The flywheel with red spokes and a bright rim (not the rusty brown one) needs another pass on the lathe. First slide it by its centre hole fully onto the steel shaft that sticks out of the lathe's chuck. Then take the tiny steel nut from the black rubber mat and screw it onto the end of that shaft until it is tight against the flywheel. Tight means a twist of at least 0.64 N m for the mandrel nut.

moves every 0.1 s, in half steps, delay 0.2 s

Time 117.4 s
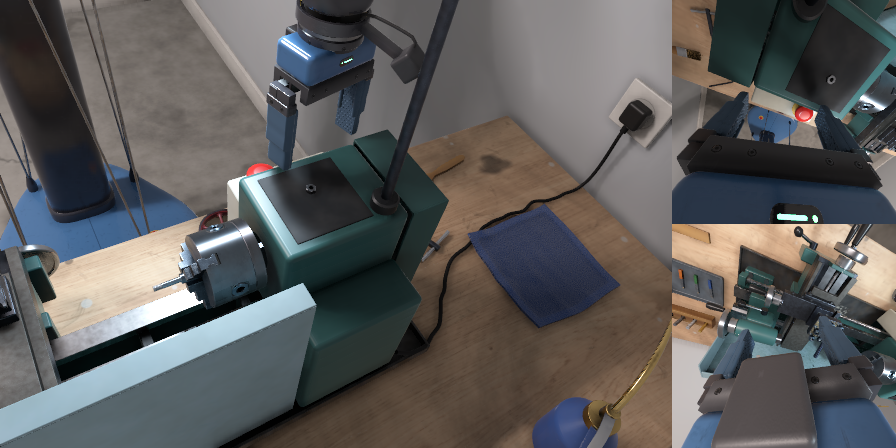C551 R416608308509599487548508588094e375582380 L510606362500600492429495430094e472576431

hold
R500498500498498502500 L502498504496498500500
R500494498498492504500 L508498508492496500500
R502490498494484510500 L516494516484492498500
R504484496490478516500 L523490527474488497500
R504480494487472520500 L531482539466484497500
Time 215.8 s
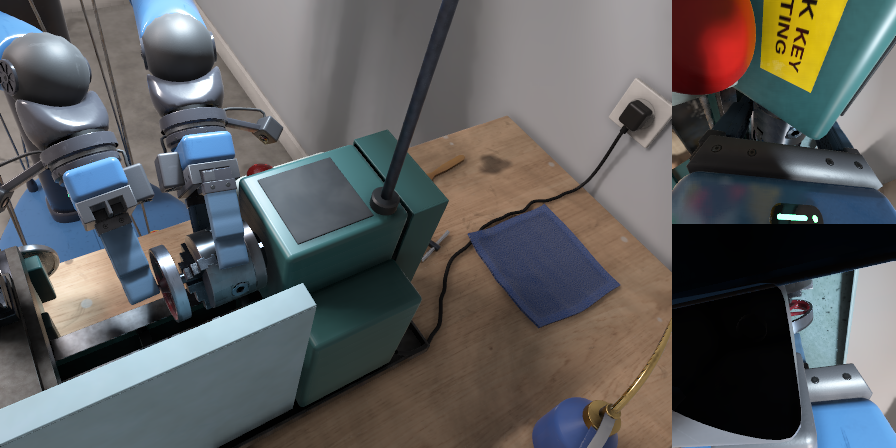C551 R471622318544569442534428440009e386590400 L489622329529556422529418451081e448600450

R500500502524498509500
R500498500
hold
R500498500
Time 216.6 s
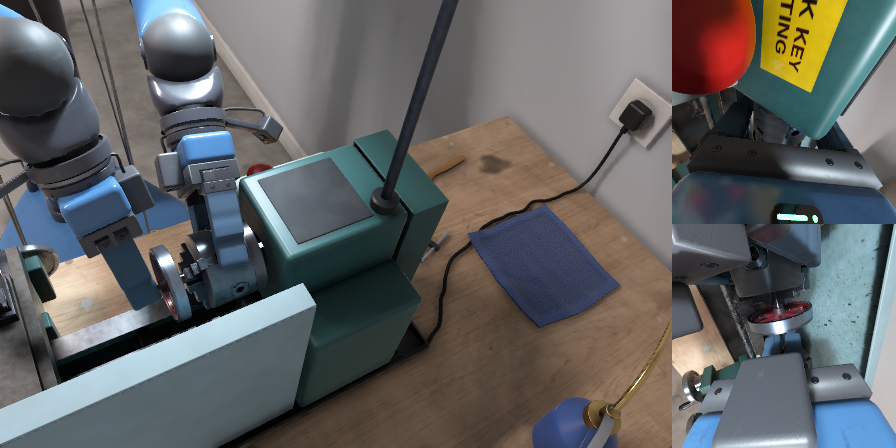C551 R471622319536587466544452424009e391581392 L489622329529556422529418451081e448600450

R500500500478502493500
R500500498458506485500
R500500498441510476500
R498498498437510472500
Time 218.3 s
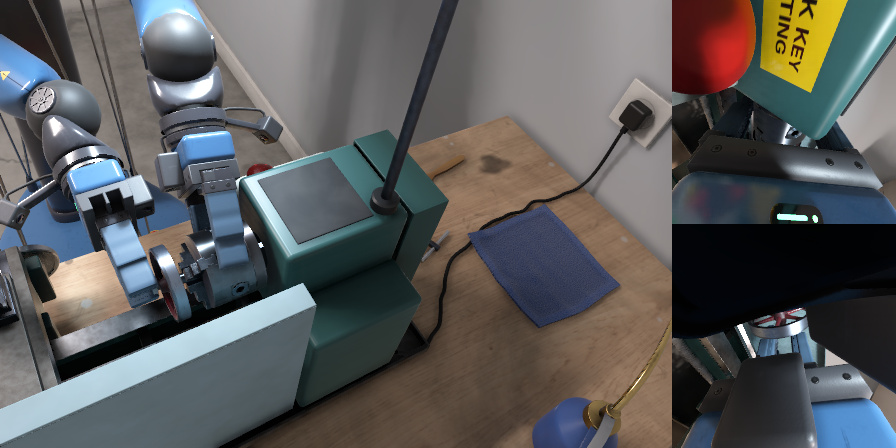C551 R471621318551522417511402481022e376601413 L489622329529556422529418451081e448600450

R500502500539498521500
R500502500547494523500
R500504500561492528500
R500504502569490530500
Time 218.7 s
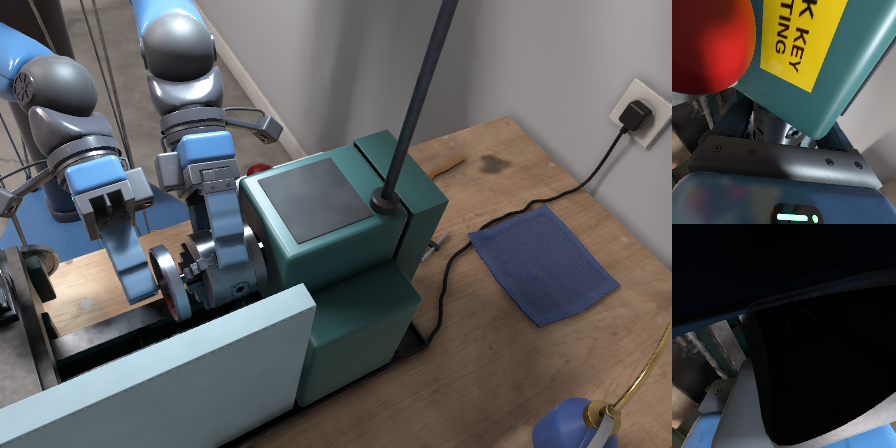C551 R471622318547548426524412458010e380597408 L489622329529556422529418451081e448600450

R500504502561490526500
R500502502546494519500
R500500502524498511500
hold
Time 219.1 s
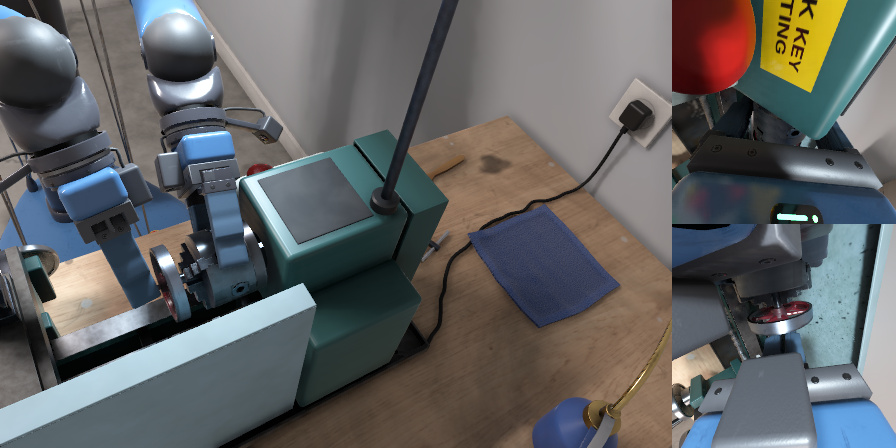C551 R471622319539583461542446427009e390583394 L489622329529556422529418451081e448600450

hold
R500498500500500498513
R502498500498500498500
R500498500490500496500
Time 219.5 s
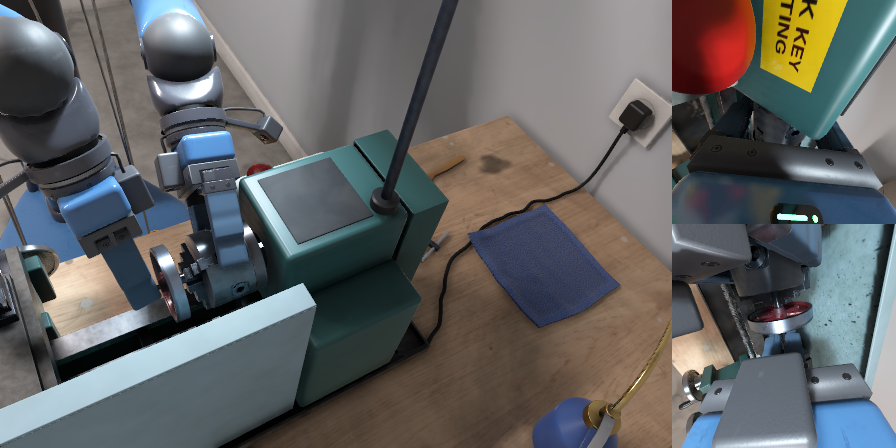C551 R471622319537587466544452424009e391582392 L489622329529556422529418451081e448600450

R502498500480502491500
R500500498460506485500
R500500498443510479500
R498496498439510472500
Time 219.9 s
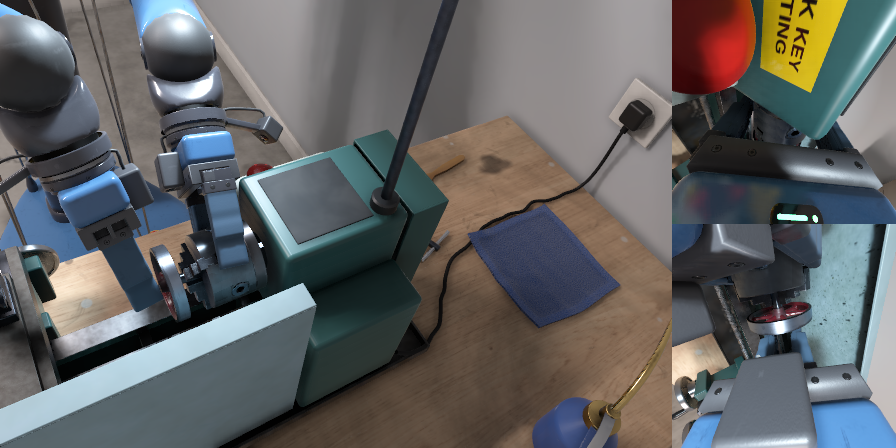C551 R471622318541577451539437433022e387589399 L489622329529556422529418451081e448600450

R498494498441508470500
R500496498445506473500
R500498500457504477500
R500498502466502481500
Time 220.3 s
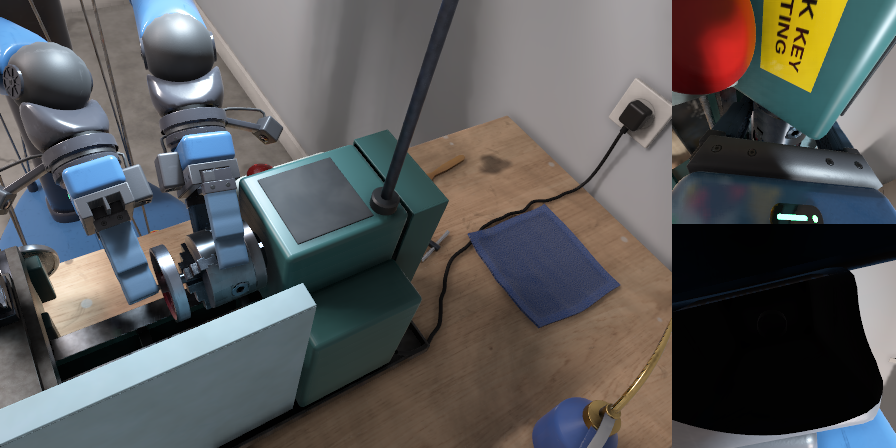C551 R471621318549539422519408466022e378599411 L489622329529556422529418451081e448600450

R500500502478500489500
R502500502490500496500
hold
hold
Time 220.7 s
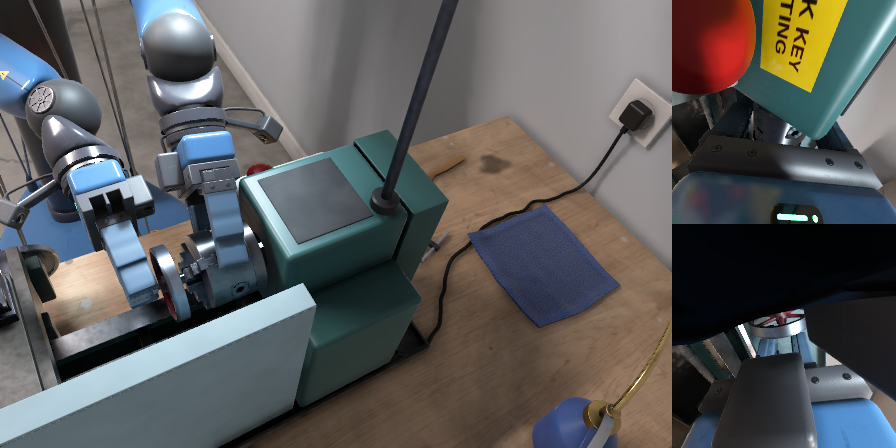C551 R471621318551521417511402482022e376601413 L489622329529556422529418451081e448600450

R498498500500500500478
R498498500502500500500
R500500500508500504500
R500500498518500510500
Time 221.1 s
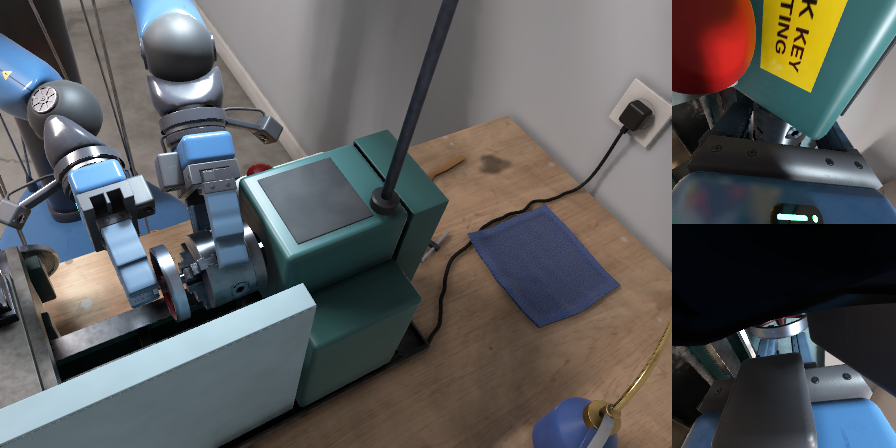C551 R471621318551521417511402482022e376601413 L489622329529556422529418451081e448600450

R500500498530498517500
R500502498539496521500
R500502498545496523500
R500504500559492530500
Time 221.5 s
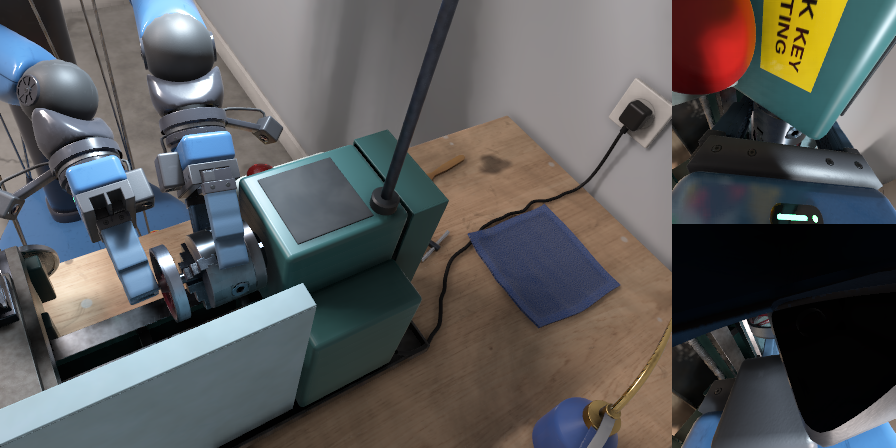C551 R471621318548543424522410462010e378599411 L489622329529556422529418451081e448600450

R500504500569490532500
R500504502563490526500
R500502502546494517500
R500500502524498509500
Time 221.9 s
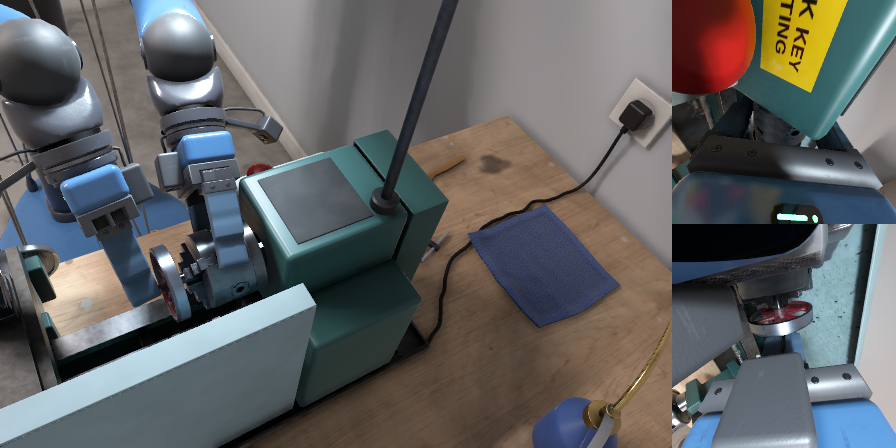C551 R471622319540581457541442430009e388586397 L489622329529556422529418451081e448600450

hold
R500498500
hold
R500498500500500500513
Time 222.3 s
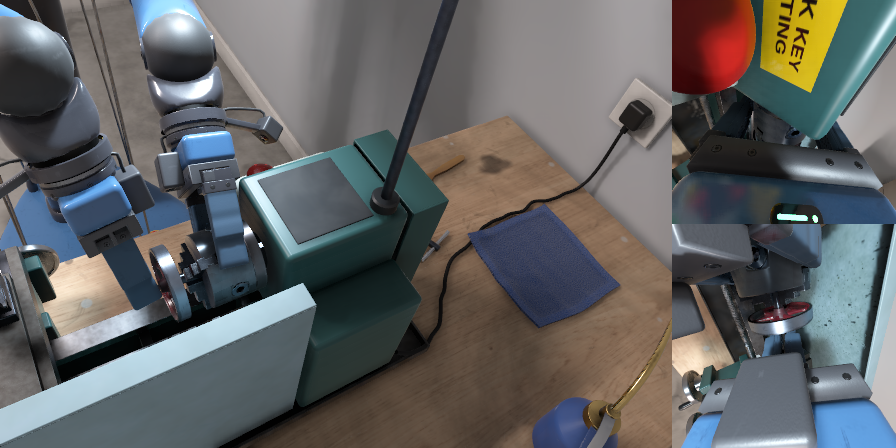C551 R471622319537586466544451424009e391582393 L489622329529556422529418451081e448600450

hold
R500498500498500498500
R500498500490500496500
R500500500478502491500
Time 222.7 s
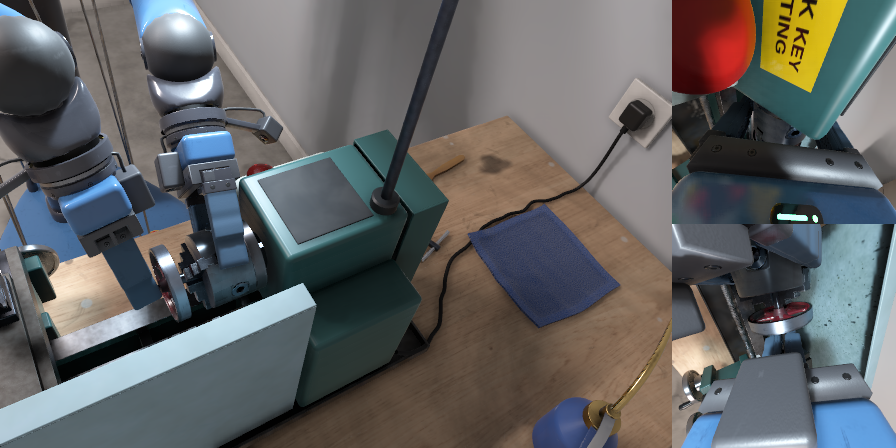C551 R471622319537586465544451425019e391582393 L489622329529556422529418451081e448600450

R500500498458506483500
R500498498443510477500
R498498498439510472500
R498496498439508470500
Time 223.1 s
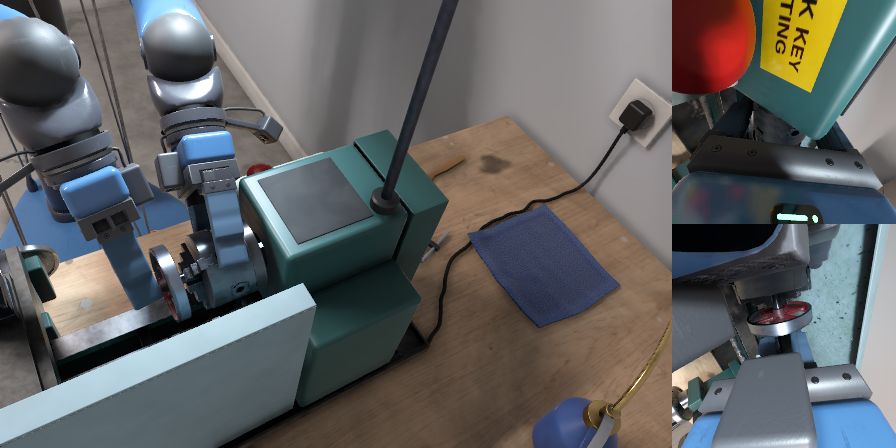C551 R471622318544568441534427441022e384593403 L489622329529556422529418451081e448600450

R500496500445506473500
R502496500459504477500
R502498502468502483500
R500500502480500489500
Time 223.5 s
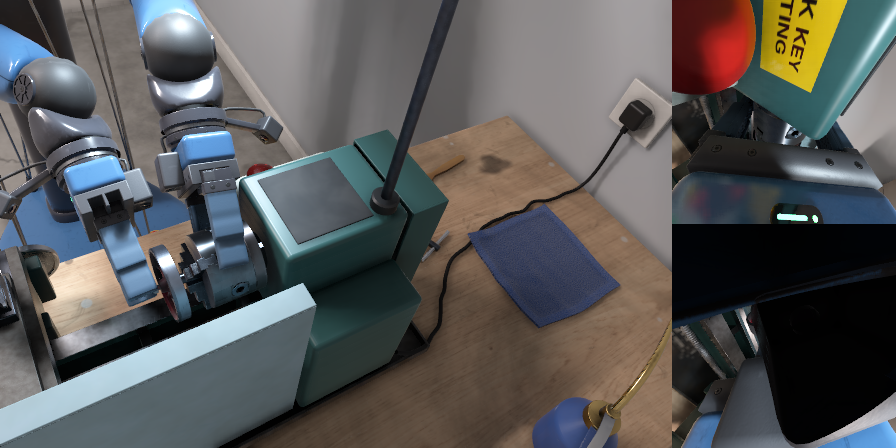C551 R471621318550530419515405474022e377600412 L489622329529556422529418451081e448600450

hold
hold
hold
R500500500500500500478
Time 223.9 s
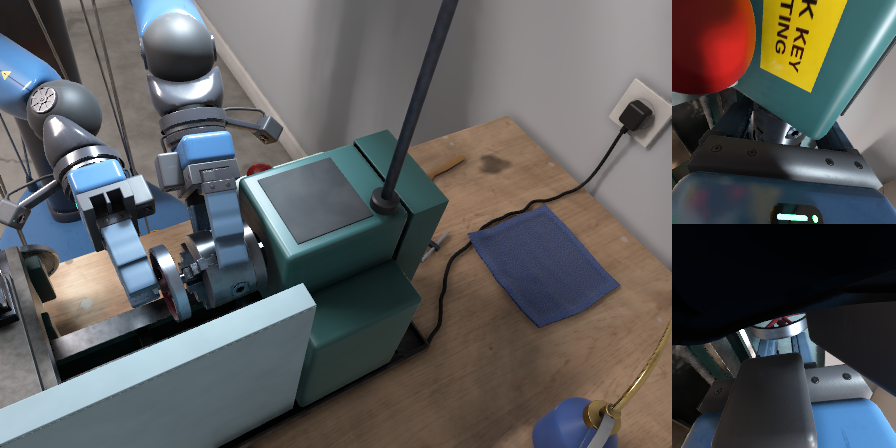C551 R471621318551521417510402482022e376601413 L489622329529556422529418451081e448600450

R500500500502500502500
R500500500508500506500
R500498498516500508500
R498500498530500515500
R500502498539498521500
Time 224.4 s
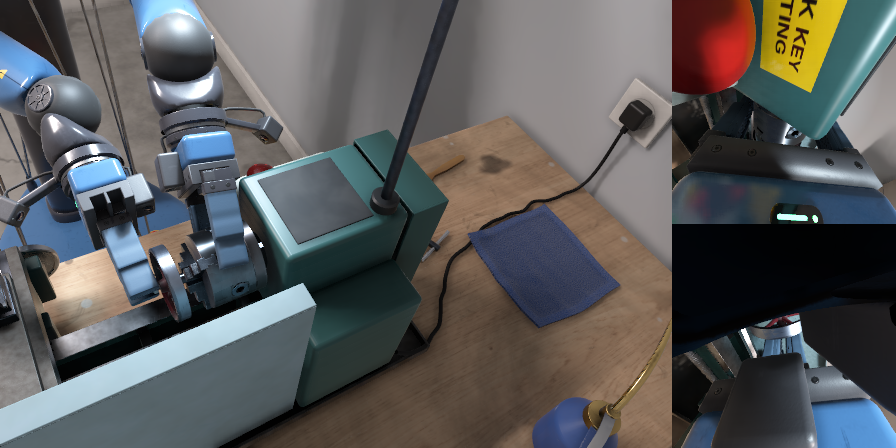C551 R471621318550531419515405473010e376600413 L489622329529556422529418451081e448600450

R500502498545494525500
R500504498559492530500
R500504500569490530500
R500502502563492526500
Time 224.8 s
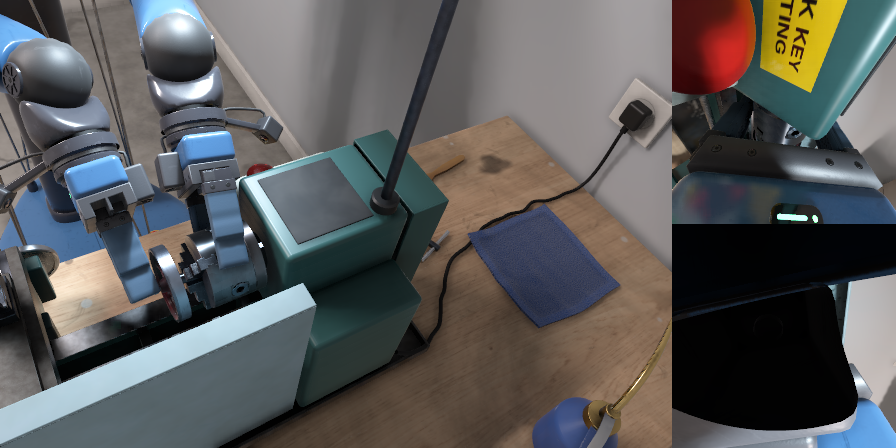C551 R471622318545563437532423445009e383594405 L489622329529556422529418451081e448600450

R500502502546494517500
R500500500524498509500
R500498500508500502500
hold
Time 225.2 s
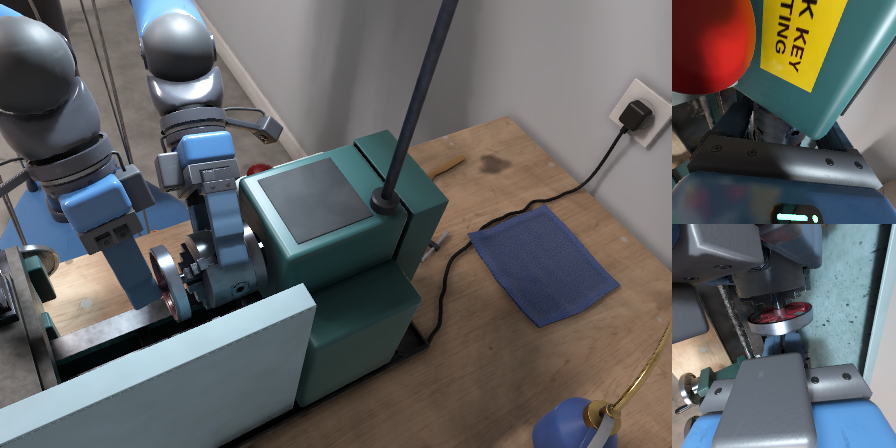C551 R471622319537586466544451424009e391582393 L489622329529556422529418451081e448600450

R500498500
R500498500500500500513
hold
R500498500498500498500
R500498500490500496500
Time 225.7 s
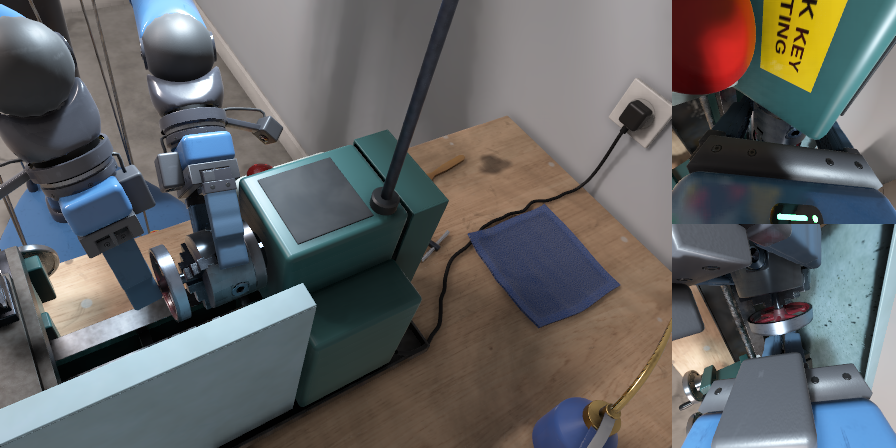C551 R471622319536587466544452424009e391581392 L489622329529556422529418451081e448600450

R500500500478502491500
R500502498456506483500
R500500498441510476500
R498496498439510472500
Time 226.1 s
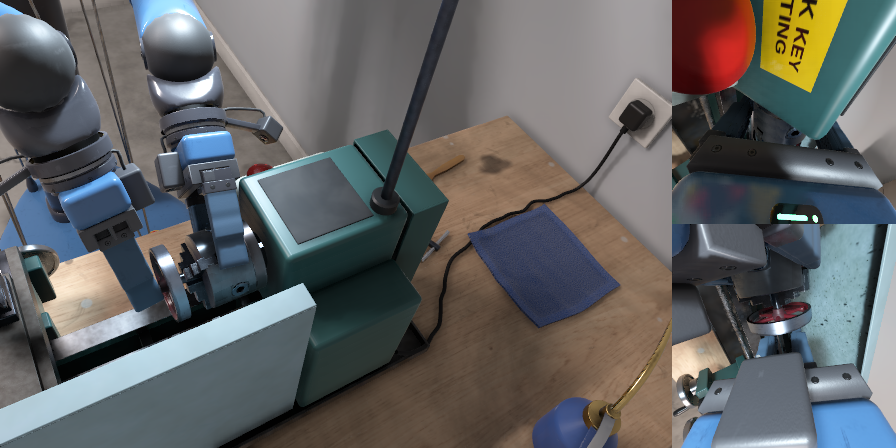C551 R471622318540580455540440431022e387589399 L489622329529556422529418451081e448600450

R498494498441508470500
R500496500447506473500
R500498502459504479500
R500498502468502483500
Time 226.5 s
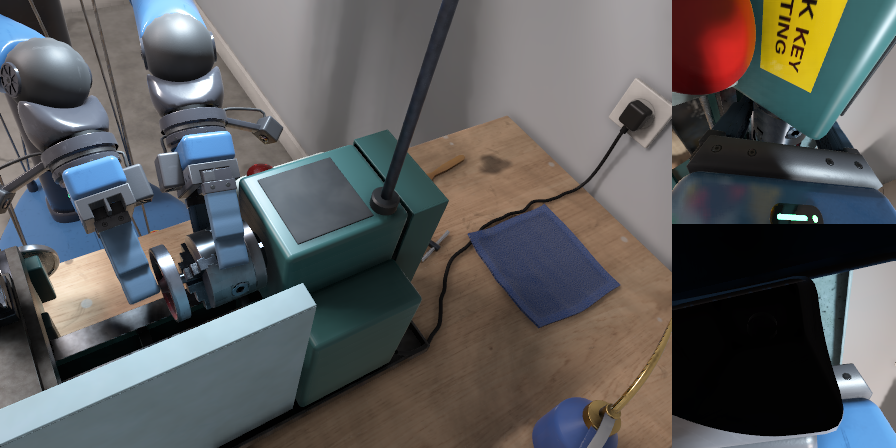C551 R471621318548543423521410463022e378599411 L489622329529556422529418451081e448600450

R500500502480500489500
hold
R500500500498500498500
hold
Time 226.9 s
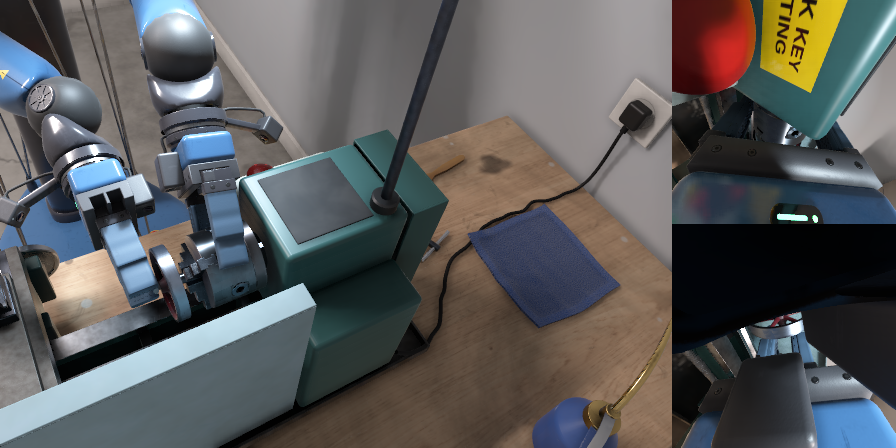C551 R471621318551521417511402482022e376601413 L489622329529556422529418451081e448600450

hold
R500498500500500500478
R500498500502500502500
R500498498508500506500
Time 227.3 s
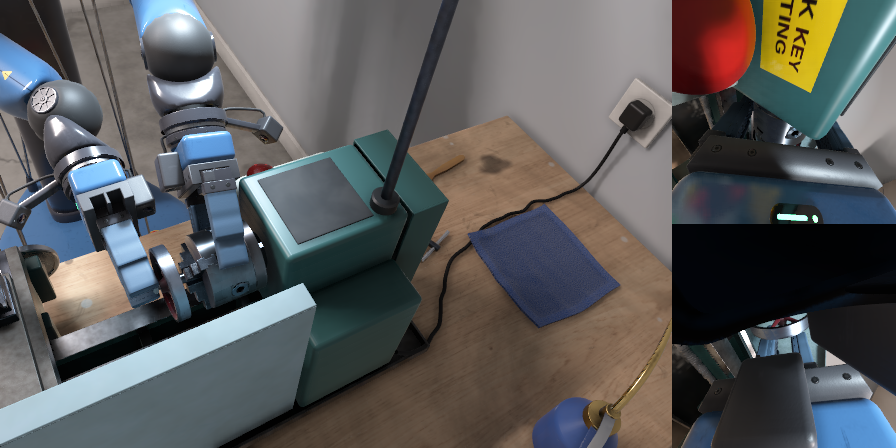C551 R471621318551521417510402482022e376601413 L489622329529556422529418451081e448600450

R500500498516500508500
R500500498528498515500
R500500498539498521500
R500502498547496525500
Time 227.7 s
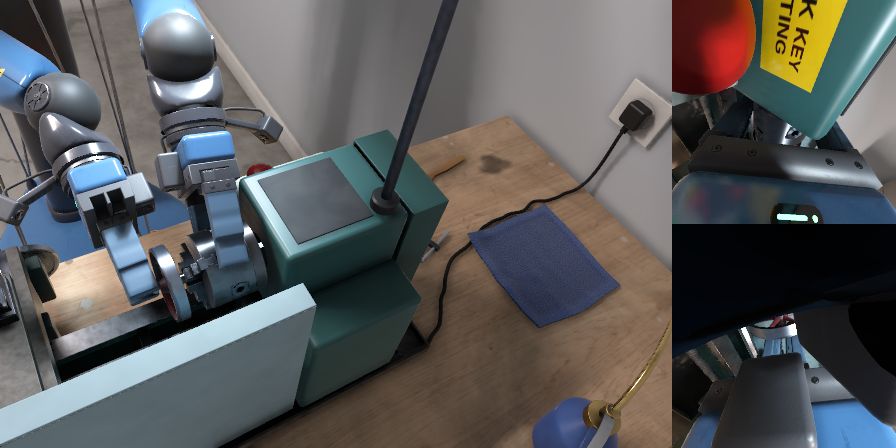C551 R471621318550531419515405473010e377600412 L489622329529556422529418451081e448600450

R500504498559492528500
R502504500569490530500
R500502502561490526500
R500502502546494517500
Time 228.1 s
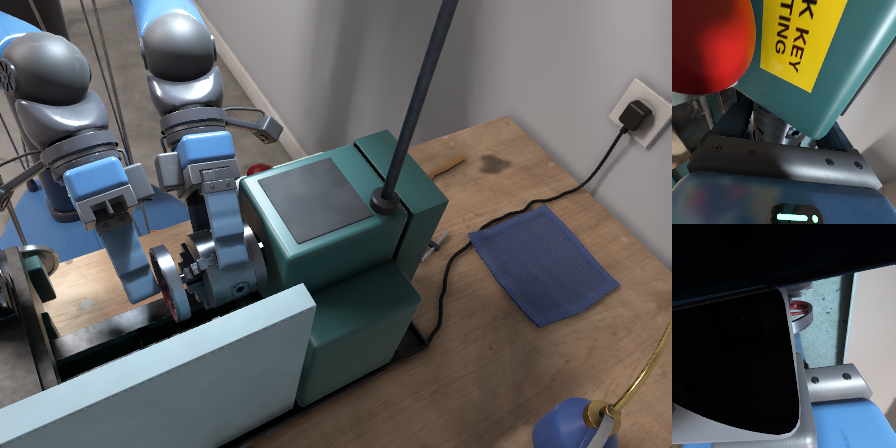C551 R471622318544569442534428440009e386590400 L489622329529556422529418451081e448600450

R500500502524498509500
hold
hold
hold
